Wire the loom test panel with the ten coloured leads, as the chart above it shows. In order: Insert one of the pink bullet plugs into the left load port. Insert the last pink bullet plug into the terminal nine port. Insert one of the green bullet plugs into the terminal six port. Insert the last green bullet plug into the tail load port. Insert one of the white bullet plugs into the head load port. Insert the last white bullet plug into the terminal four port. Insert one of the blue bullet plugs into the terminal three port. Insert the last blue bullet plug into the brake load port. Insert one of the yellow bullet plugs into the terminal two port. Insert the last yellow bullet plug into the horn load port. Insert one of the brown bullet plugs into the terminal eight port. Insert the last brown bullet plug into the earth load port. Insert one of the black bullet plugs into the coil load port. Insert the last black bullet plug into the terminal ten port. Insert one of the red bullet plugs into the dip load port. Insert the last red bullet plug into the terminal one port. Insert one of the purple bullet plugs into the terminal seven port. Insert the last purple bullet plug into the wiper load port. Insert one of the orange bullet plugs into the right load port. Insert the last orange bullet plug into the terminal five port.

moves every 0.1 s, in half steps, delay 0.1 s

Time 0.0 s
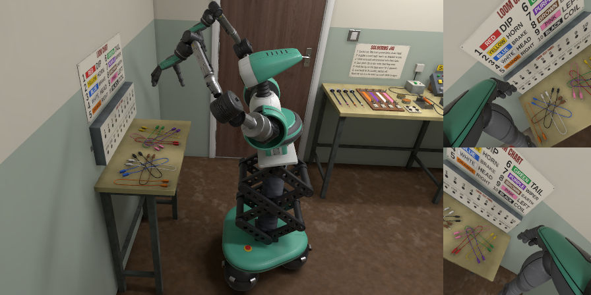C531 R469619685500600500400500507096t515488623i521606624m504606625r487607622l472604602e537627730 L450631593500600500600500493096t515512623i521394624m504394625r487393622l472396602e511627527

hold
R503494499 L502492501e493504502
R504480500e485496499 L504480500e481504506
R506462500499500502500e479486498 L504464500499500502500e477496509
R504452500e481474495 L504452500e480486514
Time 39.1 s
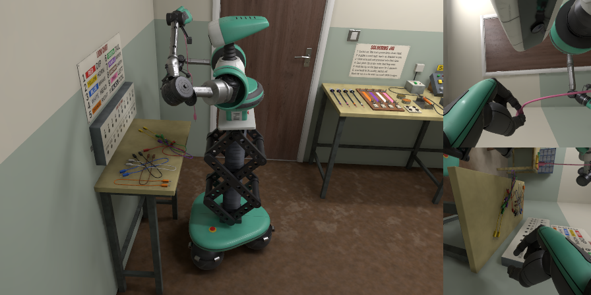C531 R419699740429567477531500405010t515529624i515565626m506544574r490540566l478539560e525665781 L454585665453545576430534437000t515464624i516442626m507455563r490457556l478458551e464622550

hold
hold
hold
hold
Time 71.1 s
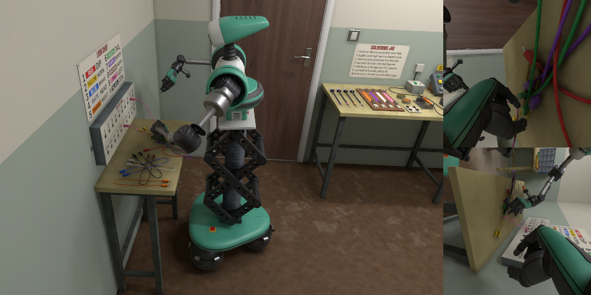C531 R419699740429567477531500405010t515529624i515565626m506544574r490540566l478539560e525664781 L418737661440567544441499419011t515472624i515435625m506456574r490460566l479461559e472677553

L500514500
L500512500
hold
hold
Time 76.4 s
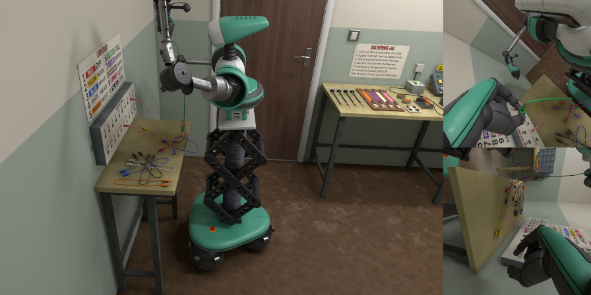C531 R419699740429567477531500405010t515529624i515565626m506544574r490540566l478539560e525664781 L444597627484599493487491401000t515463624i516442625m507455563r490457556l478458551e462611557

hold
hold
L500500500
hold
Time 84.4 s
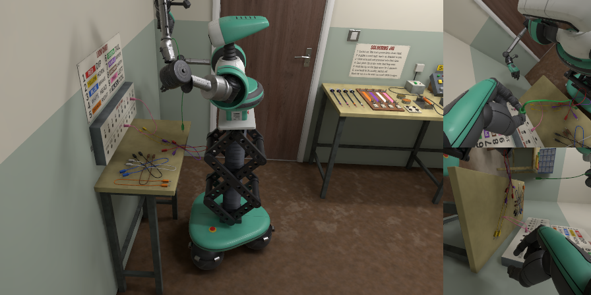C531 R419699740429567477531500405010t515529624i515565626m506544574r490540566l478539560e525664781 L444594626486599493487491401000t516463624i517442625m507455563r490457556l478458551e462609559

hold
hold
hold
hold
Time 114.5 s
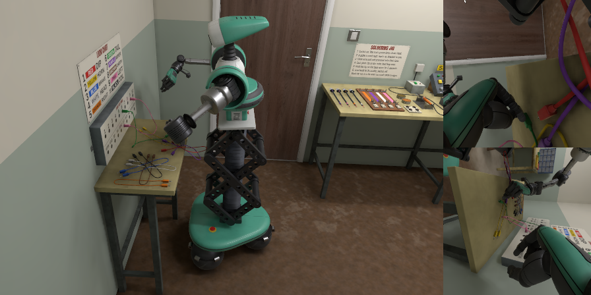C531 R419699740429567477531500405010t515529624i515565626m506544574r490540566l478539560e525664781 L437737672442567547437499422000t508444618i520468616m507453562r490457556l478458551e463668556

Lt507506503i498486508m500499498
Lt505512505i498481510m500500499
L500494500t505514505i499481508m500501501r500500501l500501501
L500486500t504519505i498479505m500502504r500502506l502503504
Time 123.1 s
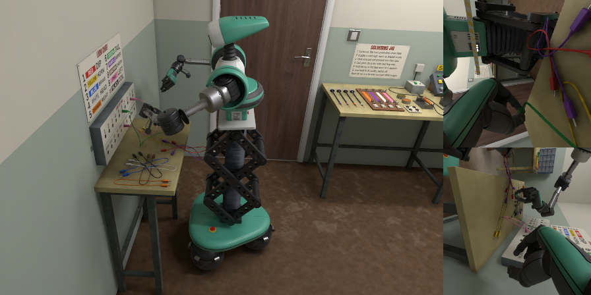C531 R419699740429567477531500405010t515529624i515565626m506544574r490540566l478539560e525665781 L439720665498570572400497500000t515462624i516442626m506455563r489457556l478458551e455662563

L478436468507452505500
L474440460505448504500
L472450455503444503500t503476490i504525489e561462435
L470464450502442501500t502484494i502517493r500500499l500500499e563462443
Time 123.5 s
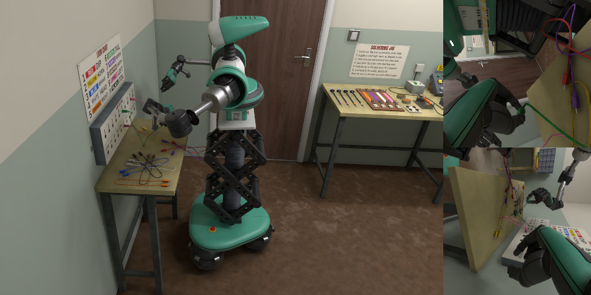C531 R419699740429567477531500405010t515529624i515565626m506544574r490540566l478539560e525664781 L433706658471566569407495465000t515462624i516442626m506455563r490457556l478458551e466656548

L468480445501442498500t502488496i502513495
L465492440501442498500
L462504436499442497500
L461514434500442496500
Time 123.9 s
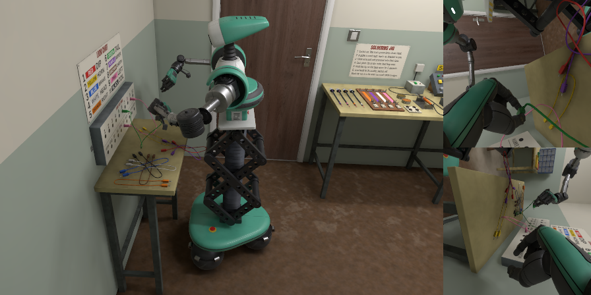C531 R419699740429567477531500405010t515529624i515565626m506544574r490540566l478539560e525664781 L425701645444566550430495429000t515463624i516441626m506455563r490457555l478458550e479649537

L459520433500444494500
L457524432501446492500
L453522437501448492500t502486495i502515494l501500501
L449520444500452494500t502483494i502518493
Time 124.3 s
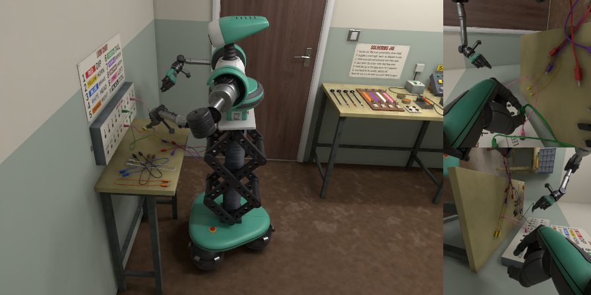C531 R419699740429567477531500405010t515529624i515565626m506544574r490540566l478539560e525664781 L416705630432569524465498406000t516463624i517441626m506455563r490457555l478458550e488647533

L441518454501460496500t503480493i503521492
L433516462501468496500t503478491i504523491
L431510478501482498500t503475489i505526488e465502514
L436504493t503473487i505529486
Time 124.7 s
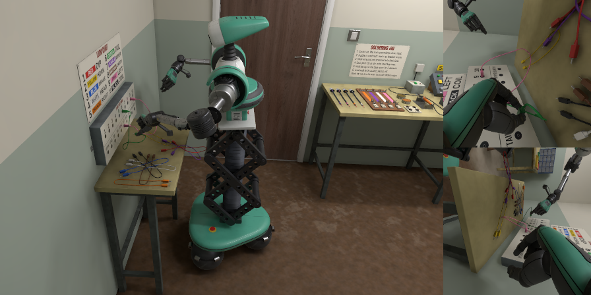C531 R419699740429567477531500405010t515529624i515565626m506544574r490540566l478539560e525664781 L403709619430572504494500400000t516462624i516441626m506455563r490457555l478458551e487648533

L451500500500498500500
L466502500
L481500499t502481492i504522491
Lt501489496i502514495
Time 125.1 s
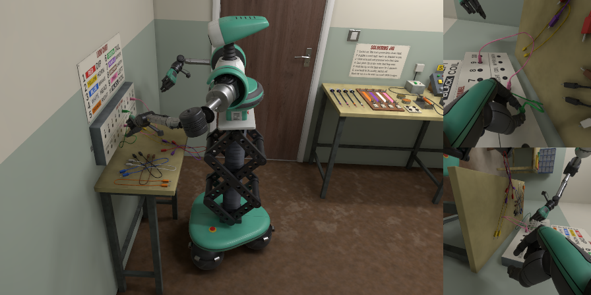C531 R419699740429567477531500405010t515529624i515565626m506544574r490540566l478539560e525664781 L392710618431572502497500400000t516462624i516441626m506455563r490457555l478458551e480648537

hold
hold
hold
hold
L496502500
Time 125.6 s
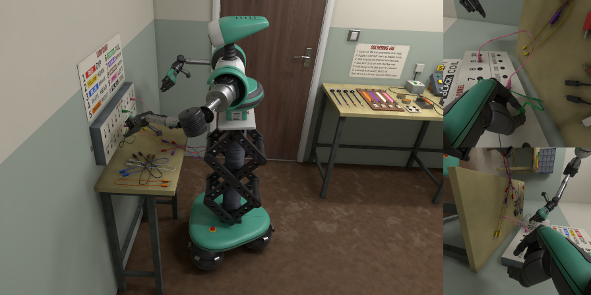C531 R419699740429567477531500405010t515529624i515565626m506544574r490540566l478539560e525664781 L391710618431572502497500400000t516463624i516441626m506455563r490457555l478458551e479648537

L489504502499502502500
L484502502
L482500502
L485500501
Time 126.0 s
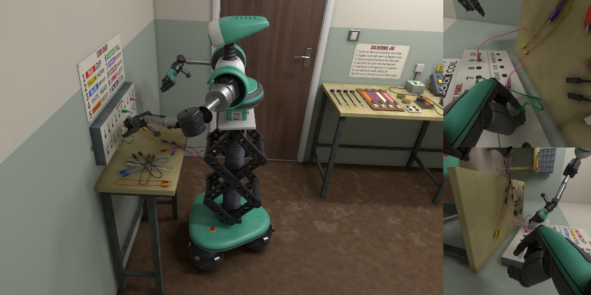C531 R419699740429567477531500405010t515529624i515565626m506544574r490540566l478539560e525664781 L389711618430572502496500400000t516463624i516441626m506455563r490457555l478458551e478648538

L489500500
L496498500
hold
hold
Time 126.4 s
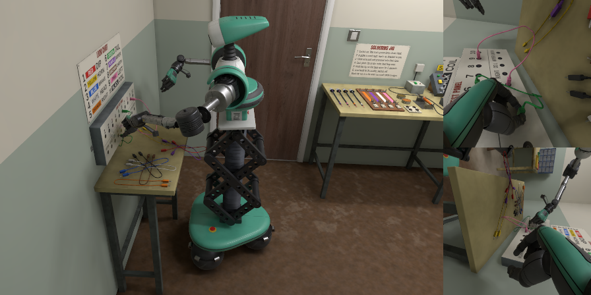C531 R419699740429567477531500405010t515529624i515565626m506544574r490540566l478539560e525664781 L387711619430572502496500400000t516463624i516441626m506455563r490457555l478458551e476649539

L498500499
hold
L496500500
L494500500499500502500t501485495i503516494
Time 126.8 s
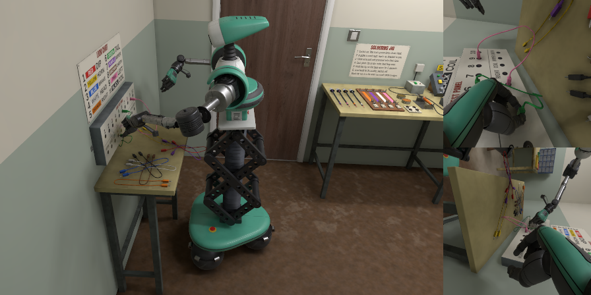C531 R419699740429567477531500405010t515529624i515565626m506544574r490540566l478539560e525664781 L387711618430572502496500400000t516463624i516441626m506455563r490457555l478458551e476649539

L494502498499500515500t501482494i504519493
L494504498500498528500t501479492i504522491
L497504501502500535500t500481493i502520492
L497502503503502537500t500486495i500516494
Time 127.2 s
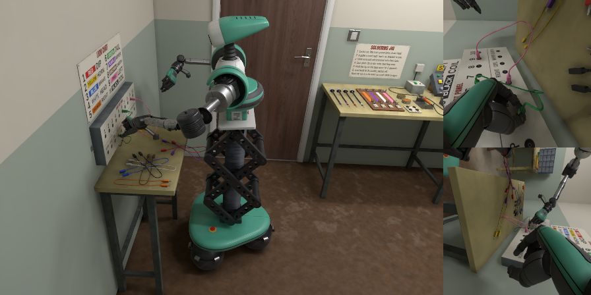C531 R419699740429567477531500405010t515529624i515565626m506544574r490540566l478539560e525664781 L386711618421562502497499400000t516462624i517441626m506455563r490457555l478458551e478650538

L493502502501502537500t501483493i503519492
L487502499502500535500t501480492i504521491
L484502498500498523500t501476490i505524489
L481500495t501473488i504525488
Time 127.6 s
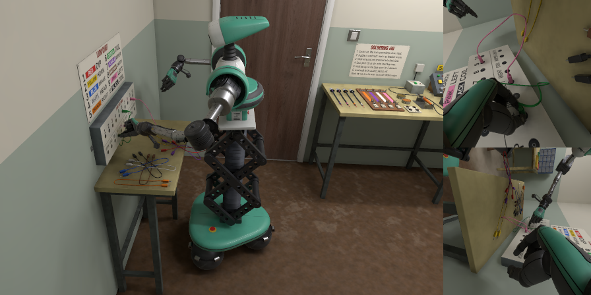C531 R419699740429567477531500405010t515529624i515565626m506544574r490540566l478539560e525664781 L385711619409541503496500400000t517463624i517442625m506455563r490457555l478458551e485663538

L478500496t502470486i505528486
L476498495
L476498495t501471487
hold
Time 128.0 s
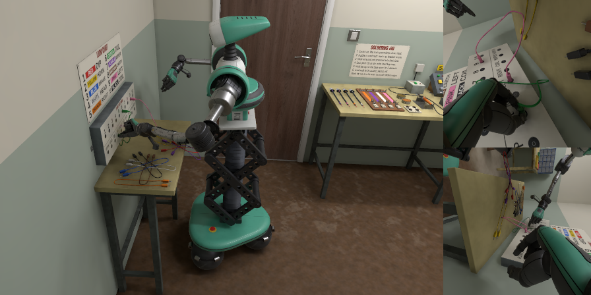C531 R420699740429567477531500405010t515529624i515565626m506544574r490540566l478539560e525664781 L384711619408539503497499400000t518463624i516443625m506455563r490457555l478458551e485665539

L476498495
hold
L478498496t501478491i504522491
L485498494t500492498i501508498
L493498495t500501500i500499500
L501500496
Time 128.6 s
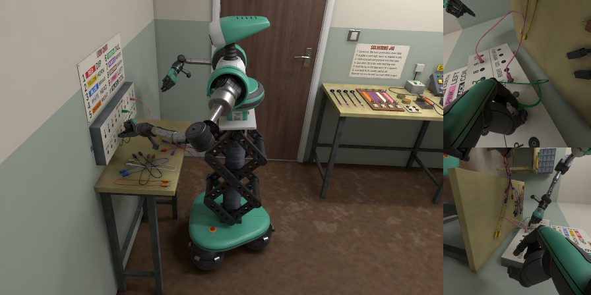C531 R420699740429567477531500405010t515529624i515565626m506544574r490540566l478539560e525664781 L384711618408539503497499400000t518463624i516442626m506455563r490457555l478458551e486665539

L511498498500500500500t499502500i500499499
L529490498t500502500i500499500
L544480497t499506500i499496500m500500502r500501501l500501501
L564472494504500500500t498506500i499495500m500499504r500501502l500500503
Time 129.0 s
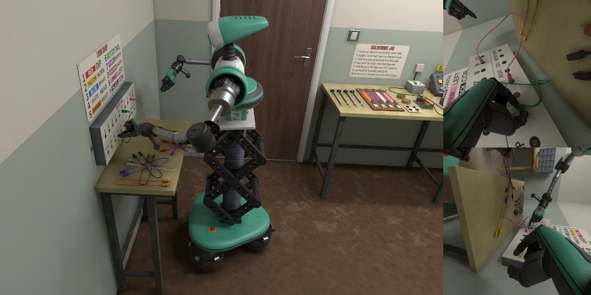C531 R419699740429567477531500405010t515529624i515565626m506544574r490540566l478539560e525664781 L386710618408539503497499400003t518465624i516439625m506455563r490457555l478458551e488665537

L576470486508502495500t497497500i500503500m500502511r500502510l501503509
L567486470518506487500i501506500m500502510
L549506456526510482500i501506500
L527530442526514478500t500499500l500500501e518448486
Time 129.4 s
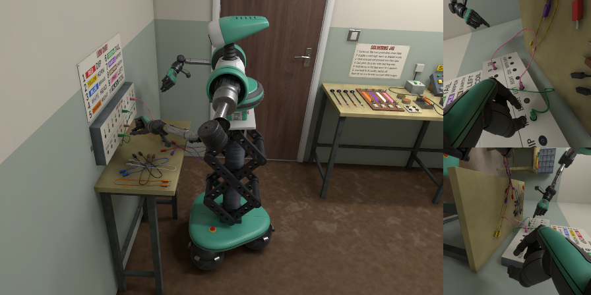C531 R419699740429567477531500405010t515529624i515565626m506544574r490540566l478539560e525664781 L401705614410543507495506400003t515466625i516439626m506457572r490460563l479461558e500658532

L510546429514518473500t501492497i501509497m500500499e500464494
L499556429493518474500t500498500i500503500m499500500
L496560438474514477500t501493498i501508498m500500499
L484566453470510484500t502485494i503514493m500500497r500500497l501500498
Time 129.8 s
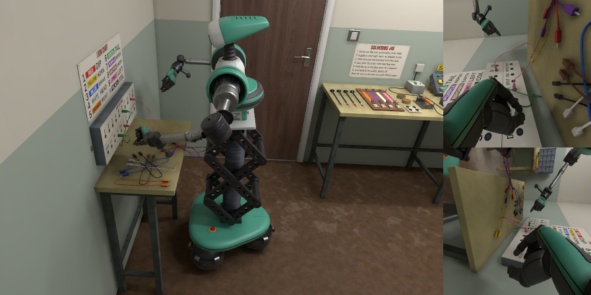C531 R419699740429567477531500405010t515529624i515565626m506544574r490540566l478539560e525664781 L405715602420557522485517402000t515460623i517446624m506457573r490459565l478461559e502650530

L468572466474506490500t500502500i500499500m500500501r500500501l501500500
L464564482483504494500t499500500i500501500m500500499r500500499l500500499
L469546492i499501500m500500499r500500499l500500499
L481528499t500501500i499500500
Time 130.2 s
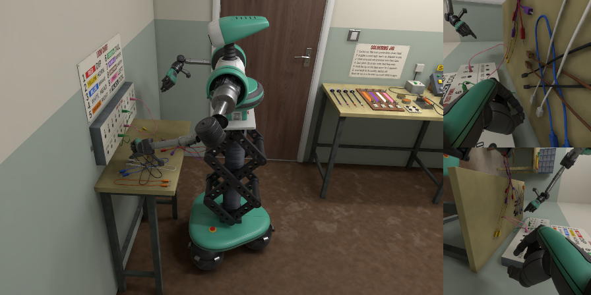C531 R419699740429567477531500405010t515529624i515565626m506544574r490540566l478539560e525664781 L399729594427566515480501402000t515460623i517447625m506457573r490459565l479461559e495657533

L489514500t500505501i499494501m500500501r500500501l501500500
L496506500t500510501i498489501m500500502r500500502l500500502
Lt500510501i499489501
Li499493500m500500502l500500501
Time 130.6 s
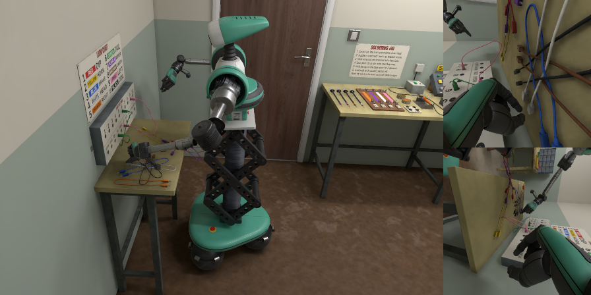C531 R419699740429567477531500405010t515529624i515565626m506544574r490540566l478539560e525664781 L396734594427567515480500402000t515464624i516442625m506457573r490460565l479461558e493661534

Lt500503500m500500501r500500501
hold
hold
L509508499
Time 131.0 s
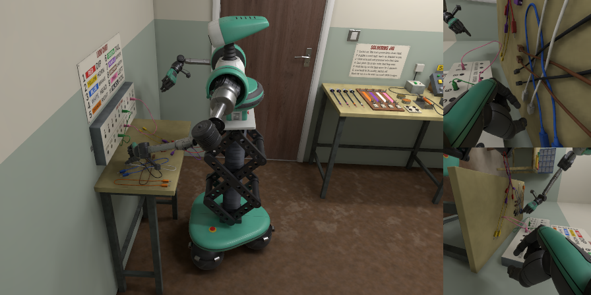C531 R419699740429567477531500405010t515529624i515565626m506544574r490540566l478539560e525664781 L396734594427567515480500402010t515471624i515436625m506456574r490460566l479461560e493661534

L516518498
L512520496
L503518497
L500514500
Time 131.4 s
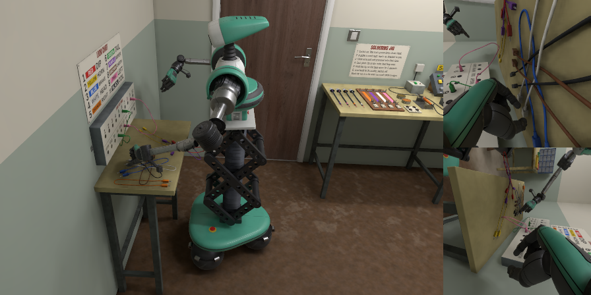C531 R419699740429567477531500405010t515529624i515565626m506544574r490540566l478539560e525664781 L399737593427567515480500402010t515471624i515436625m506456574r490460566l479461560e494661534

L500512500
L500506500
hold
hold
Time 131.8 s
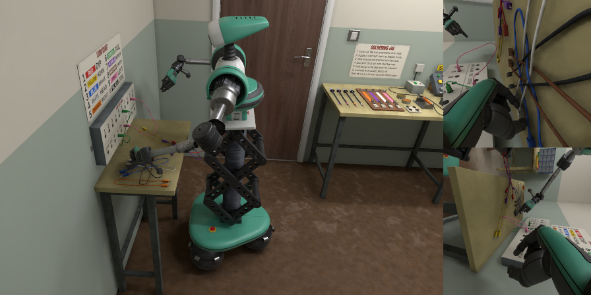C531 R419699740429567477531500405010t515529624i515565626m506544574r490540566l478539560e525664781 L399739593427567515480500402010t515471624i515436625m506456574r490460566l479461560e494663535

Lt500495500i500504500
hold
Li500504500
Lt500496500i501505500
Lt500496500
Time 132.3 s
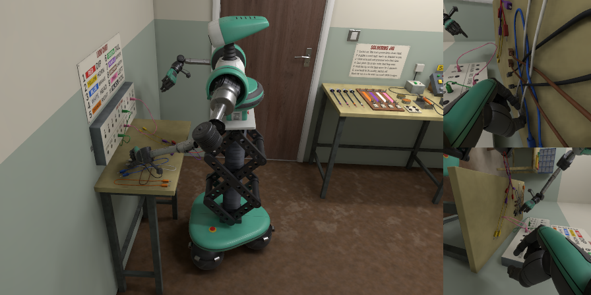C531 R419699740429567477531500405010t515529624i515565626m506544574r490540566l478539560e525664781 L399739593427567515480500402003t515466624i516440625m506457574r490460566l479461560e494663535

Lt500496500i501505500
Lt501495498i501506498
Lt502485494i503516493m500500497r500500497l500500498
Lt503475489i505525488l501500497
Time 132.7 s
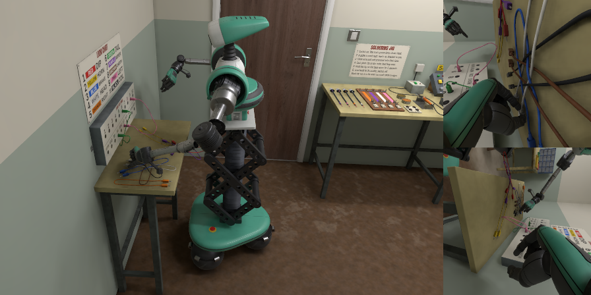C531 R419699740429567477531500405010t515529624i515565626m506544574r490540566l478539560e525664781 L399739593427567515480500402001t515465624i516442626m506457574r490460566l479461560e494663535

Lt503473488i504525487m500500497r500500497
Lm500500497r500500497l501499497
Li505525488m500500497r500500497
Lm500500497l501500498
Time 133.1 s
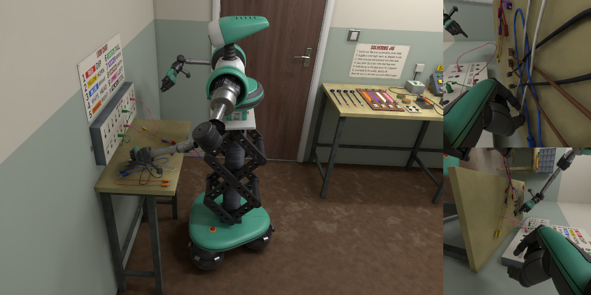C531 R419699740429567477531500405010t515529624i515565626m506544574r490540566l478539560e525664781 L399739593427567515480500402000t515464624i517443625m506456570r490460562l479460556e493663535

Lm500500497r500500497l500500498
hold
Lt505474489m500500497r500499497l500500498
hold
L506492500m500500497r500499498l500499498
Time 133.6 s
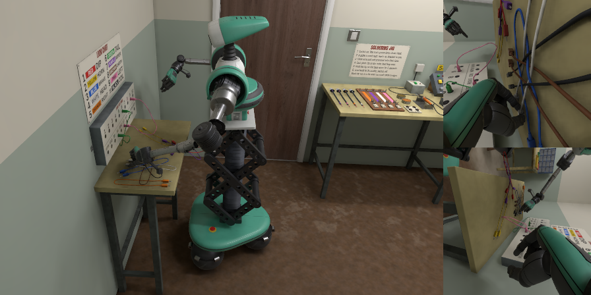C531 R419699740429567477531500405010t515529624i515565626m506544574r490540566l478539560e525664781 L399739593427567515480500402000t514464624i516443625m506456567r490460559l479460553e494663535

L517478500
L528460500498500499500
L541444499499500497500m500499498r499499499l500499499
L549430500498500493500
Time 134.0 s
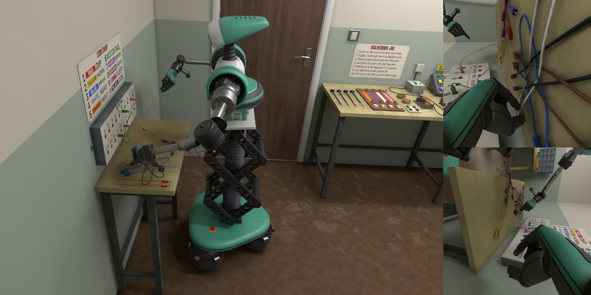C531 R419699740429567477531500405010t515529624i515565626m506544574r490540566l478539560e525664781 L402735593427567514480499402000t515464624i516443625m506456564r490459557l478459551e496658533

L558420501497500490500
L560412499496502488500
L560410499496502488500
L554406499498500489500
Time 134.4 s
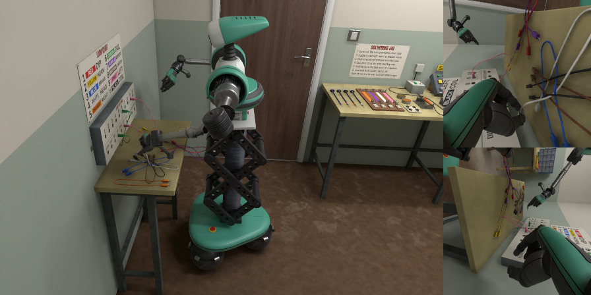C531 R419699740429567477531500405010t515529624i515565626m506544574r490540566l478539560e525664781 L414718593431572513480498402000t515464624i516443625m507455562r490458556l478458551e505642529

L542400501502498490500
L532396501504498491500e550442508
L521392502504496491500e545456511
L511392500505494493500
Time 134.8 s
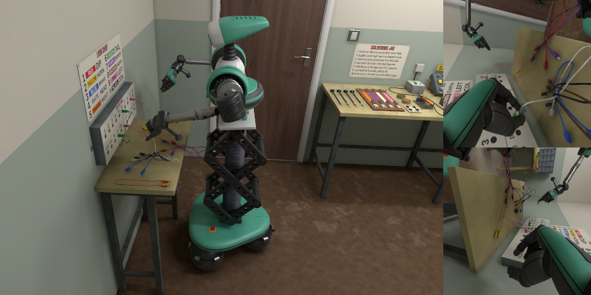C531 R419699740429567477531500405010t515529624i515565626m506544574r490540566l478539560e525664781 L424697593437576512481499402000t515464624i516443625m507455562r490458556l478458551e516626530

L504392500507494494500
L502392501507494494500
L497392501507492494500
L494390500508492495500
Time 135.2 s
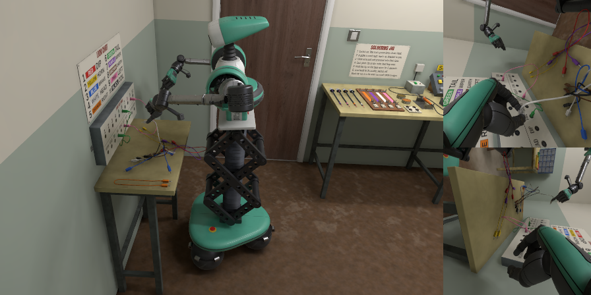C531 R419699740429567477531500405010t515529624i515565626m506544574r490540566l478539560e525664781 L425674593440579512486504401000t515464624i516443625m507455562r490458556l478458551e524619532

L493392502508492495500e500500500
L491392501508492497500
L489392500510492497500
L489392500510492497500
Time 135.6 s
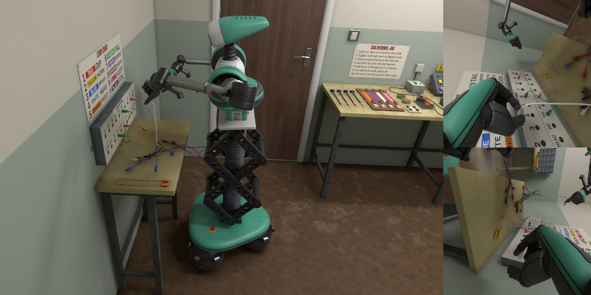C531 R419699740429567477531500405010t515529624i515565626m506544574r490540566l478539560e525664781 L424650593442581512492509401000t515464624i516443625m507455562r490458556l478458551e524618533

L489392502508492497500
L490392503508492497500
L489392502509492499500
L491398501509494499500
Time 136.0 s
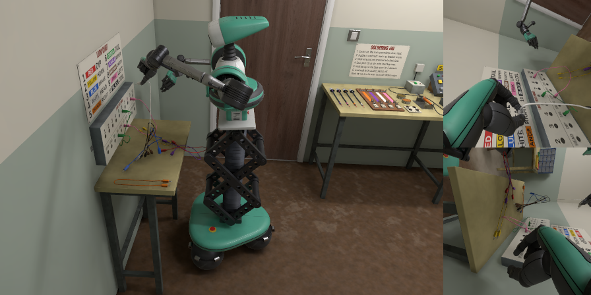C531 R419699740429567477531500405010t515529624i515565626m506544574r490540566l478539560e525664781 L422627593444582514499516401000t515464624i516443625m507455562r490458556l478458551e519616532

L493410502507494498500
L495426502504496500500
L495444502504496500500
L496464500
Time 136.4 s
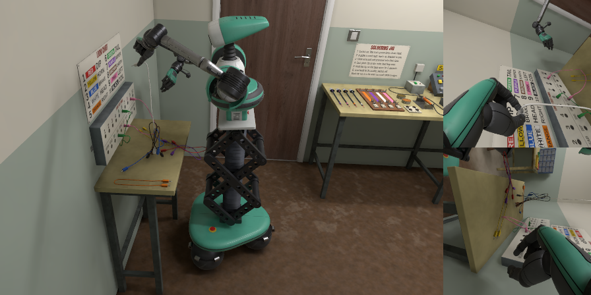C531 R419699740429567477531500405010t515529624i515565626m506544574r490540566l478539560e525664781 L420608593444582515504521402000t515464624i516443625m507455562r490458556l478458551e516606536

L498484499
L500496500
hold
hold
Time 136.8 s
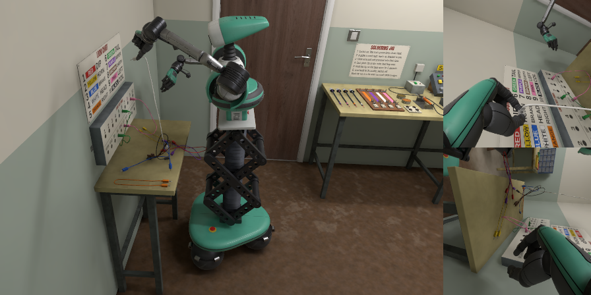C531 R419699740429567477531500405010t515529624i515565626m506544574r490540566l478539560e525664781 L420603594444582516505522403000t515464624i516443625m507455562r490458556l478458551e516603538

hold
hold
hold
hold
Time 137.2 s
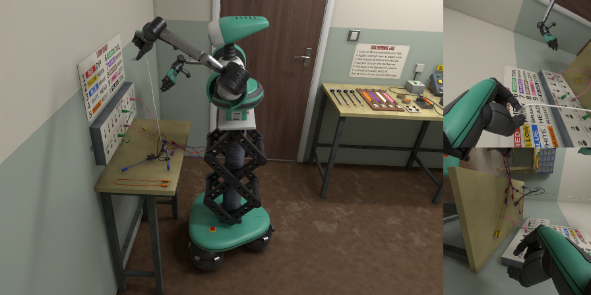C531 R419699740429567477531500405010t515529624i515565626m506544574r490540566l478539560e525664781 L420603594444581516505522403000t515464624i516443625m507455562r490458556l478458551e516603538

hold
hold
hold
Lt506474488r500499500
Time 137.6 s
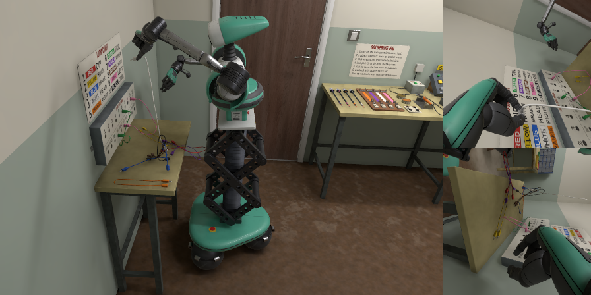C531 R419699740429567477531500405010t515529624i515565626m506544574r490540566l478539560e525664781 L420603594444581516505522403000t515464624i516443625m507455562r490458556l478458551e516603538

hold
R500500494t501497500i500503500
R500502472500502496500
R497502445497504490500t500497500
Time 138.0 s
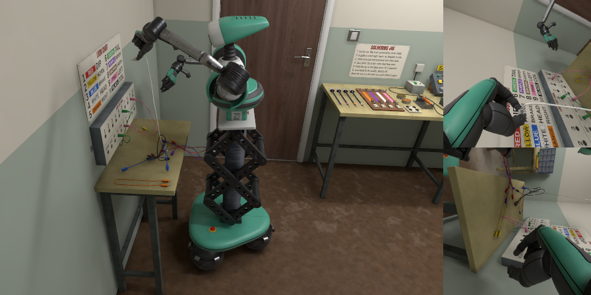C531 R419699739429567477531500405010t515529624i515565626m506544574r490540566l478539560e525664781 L420603594444581516505522403000t517464624i516443625m507455562r490457556l478458551e516603538

R495504417498506484500
R495506402498506482500
R497506413498504484500e447444514 Lt502474489
R498506431496504488500e461486502
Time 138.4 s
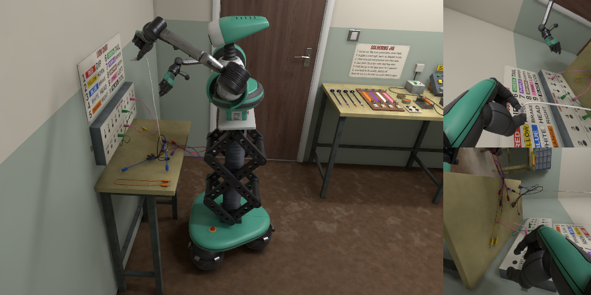C531 R418700723436574479527496404014t515526624i515567626m506544574r490540566l478539560e517656784 L420603594444581516505522403000t517463624i516443625m507455562r490457556l478458551e516603538

R498504437495506490500e469528492
R499506425496506488500
R500508406499508485500
R499510390501510485500
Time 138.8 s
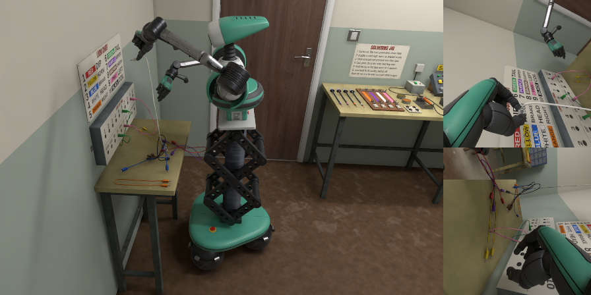C531 R418702708442579480522492403014t515526624i515567626m506544574r490540566l478539560e509660782 L420603594444581516505522403000t517464624i516443625m507455562r490457556l478458551e516603538

R502512387503514486500
R506514389505516487500
R509516392507518488500
R511518393509520488500
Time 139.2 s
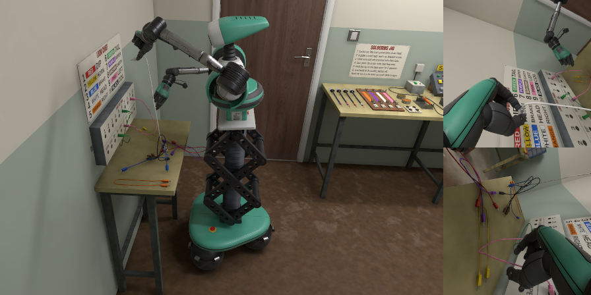C531 R418705688448585487514493401014t515526624i515567626m506544574r490540566l478539560e495675773 L419603593444581516505522403000t517464624i516443625m507455562r490457556l478458551e516603538

R509520392511522487500
R507520391509522486500
R503522392505522487500 L500500500502500501500
R500524393501522485500
